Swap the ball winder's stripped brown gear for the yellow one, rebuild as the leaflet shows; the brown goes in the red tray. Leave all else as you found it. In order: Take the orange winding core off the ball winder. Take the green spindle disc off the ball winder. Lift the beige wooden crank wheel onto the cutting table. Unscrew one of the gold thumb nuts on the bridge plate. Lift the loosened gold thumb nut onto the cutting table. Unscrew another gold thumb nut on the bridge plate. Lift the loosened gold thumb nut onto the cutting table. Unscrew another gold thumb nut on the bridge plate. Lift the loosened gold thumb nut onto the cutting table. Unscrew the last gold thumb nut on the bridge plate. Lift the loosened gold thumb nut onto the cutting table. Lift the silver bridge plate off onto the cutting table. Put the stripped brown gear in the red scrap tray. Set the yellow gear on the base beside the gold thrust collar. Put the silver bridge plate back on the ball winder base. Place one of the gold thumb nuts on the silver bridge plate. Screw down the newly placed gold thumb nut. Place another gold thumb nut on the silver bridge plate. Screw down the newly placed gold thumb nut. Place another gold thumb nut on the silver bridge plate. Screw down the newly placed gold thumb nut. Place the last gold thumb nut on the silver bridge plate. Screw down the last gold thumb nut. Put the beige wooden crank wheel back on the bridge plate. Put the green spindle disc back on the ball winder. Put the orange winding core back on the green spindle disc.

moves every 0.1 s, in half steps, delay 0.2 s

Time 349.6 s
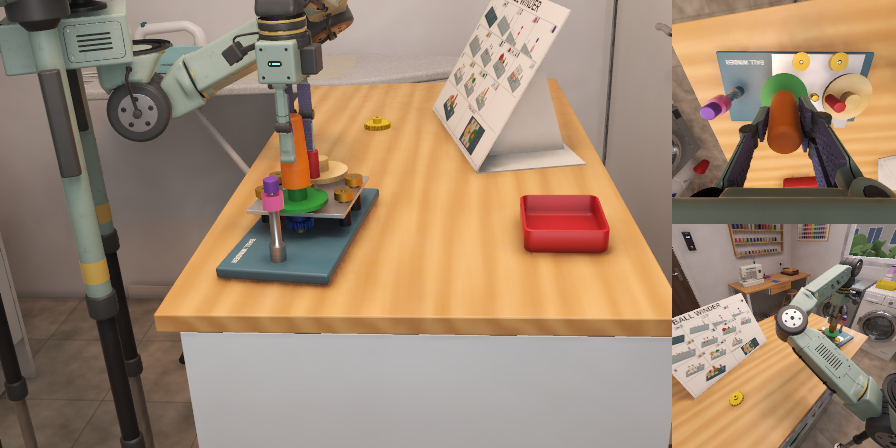C523 R481581509500600500525500597036e491548594

R500496500
hold
hold
hold
R500484500
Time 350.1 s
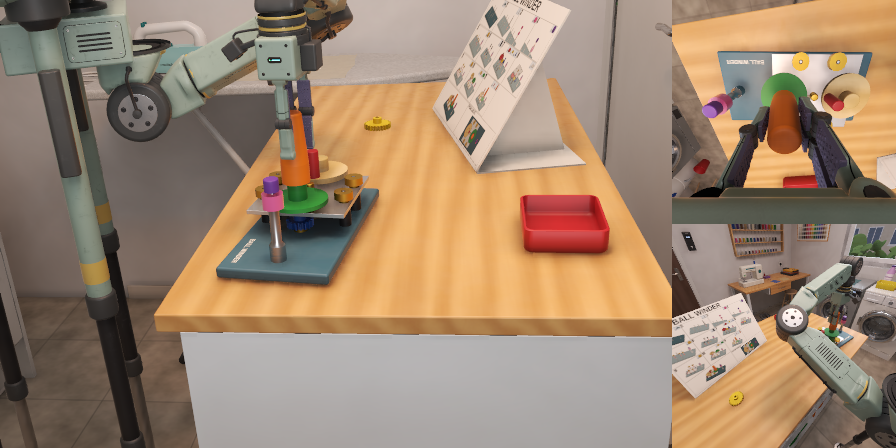C523 R481580509500600500525500597036e491548594

R504468495
R520460470
R537468445
R548498425
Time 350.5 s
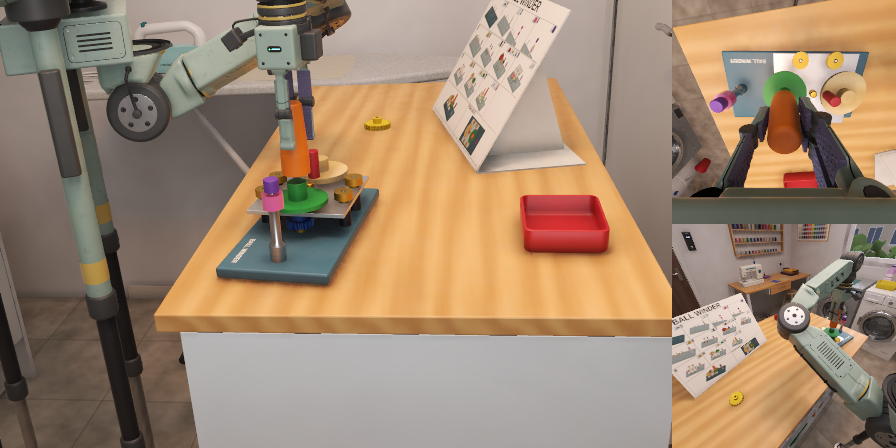C523 R482575508500600500526500597036e490546593

R550534424
R550558424
R547568430
R547574430
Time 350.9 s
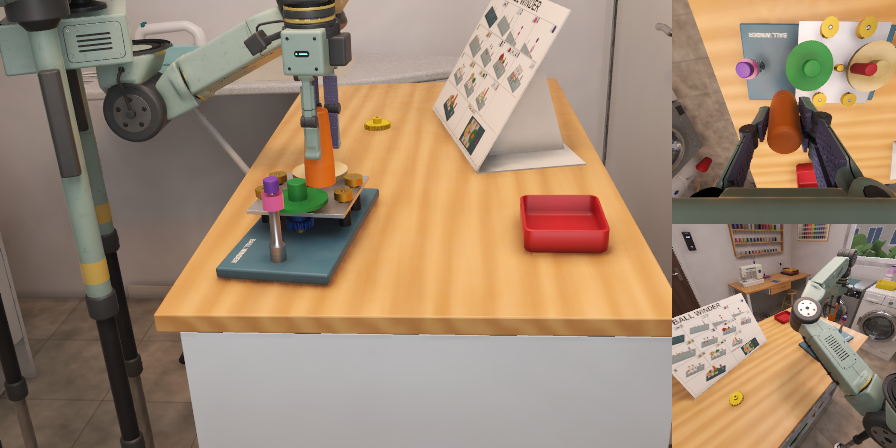C523 R492577492499600501525499597036e488546578

R545574433
R541570437
R536564446
R522550466
